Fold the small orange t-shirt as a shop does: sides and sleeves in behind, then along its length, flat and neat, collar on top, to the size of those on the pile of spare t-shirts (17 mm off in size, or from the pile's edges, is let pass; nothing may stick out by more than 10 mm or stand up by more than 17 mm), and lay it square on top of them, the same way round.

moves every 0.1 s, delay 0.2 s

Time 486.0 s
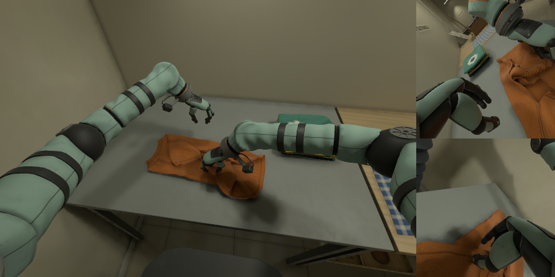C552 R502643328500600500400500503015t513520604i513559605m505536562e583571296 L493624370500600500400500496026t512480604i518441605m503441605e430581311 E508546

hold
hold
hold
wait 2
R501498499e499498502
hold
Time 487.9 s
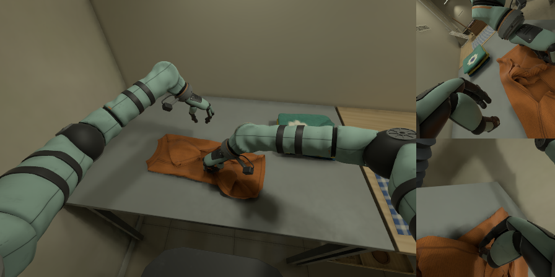C552 R503645328500600500400500502000t510538600i515542600m505537558e583571296 L493624370500600500400500496026t512480604i518441605m503441605e430581310 E508546

R502498499t508522488i504480488
R502498499t504487508i497517509m500500506
Rt504489508i497514509
R501498499i497511507
Ri499505504
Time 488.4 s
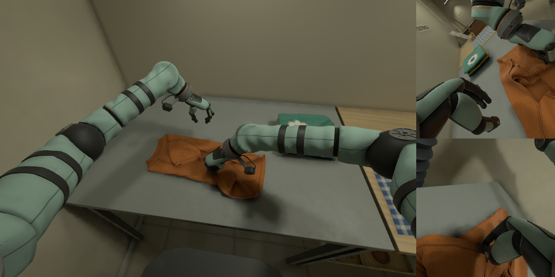C552 R504644328500600500400500502000t507542600i515538602m505536561e584571296 L493624370500600500400500496026t512480604i518441605m503441605e430581310 E508546

R501499498t505496503i499502502
Rt506498503i500501501
Rt506500502i500499500
R500498499t506501501i500501500
Rt508515494i503485492m500499498
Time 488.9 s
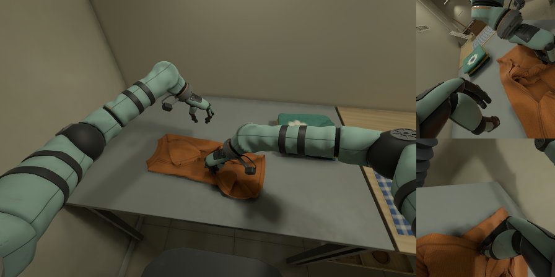C552 R504644328500600500400500502000t507540604i515539604m505537563e584571295 L493624370500600500400500496026t512480604i518441605m503441605e430581310 E508546

Rt510530485i506472482m500500497
Rt512537477i508467473
Ri507473477m500500497
Rt512530480i505481483m500500498
R501495498t511526482i503489490m500500497
R502491497501501500500
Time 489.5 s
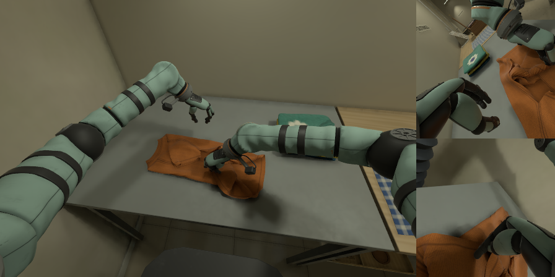C552 R504644328500600500400500502000t507550600i519520593m505541560e584571295 L493624370500600500400500496026t512480604i518441605m503441605e430581310 E508546

R504486497501502500500t511524484i503488489
R505484497500502500500t510523485
R504485497500502501500t509522485
R503486497t504486506i496521511
R502489497t504484505i497521511m500495501
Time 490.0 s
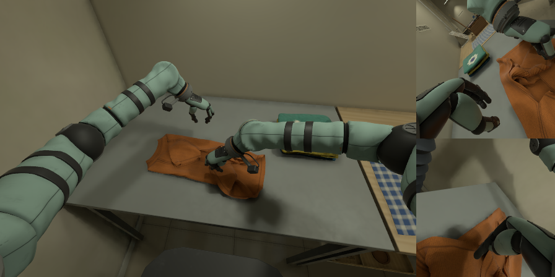C552 R506639327500600501400500505000t508553599i518521595m505544559e588566295 L492624370500600500400500496026t512480604i518441605m503441605e430581310 E508546

R502493498499501500500t503485504m500495501
Ri499514506m500496502
R500498499500500500500i500509503m500497501
Rt504495501i501507502m500498501
hold
